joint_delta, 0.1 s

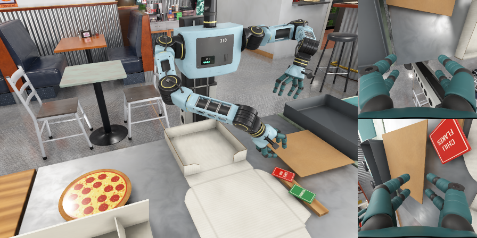R joints 66 17 -75 59 -76 59 -60, 571 42 75, 1 69 -73, -2 -73 -69, 31, tips 18 -22 131, 19 26 131, -19 24 131, -19 -24 131. L joints 60 96 -62 134 -73 74 -53, 330 269 161, 0 -34 -94, 1 -94 34, 81, tips 19 49 131, 19 -48 131, -19 -48 131, -19 48 131. Torso joints 687. Base. Camera 1133 -508 622, -83 25 -50, 32 95 -5

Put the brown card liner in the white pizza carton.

R481497515486516490466493t500503500i500493499m500494499r500505499 L500501500499502500493501t500501500i500500500m500500500r500500500 B500500500
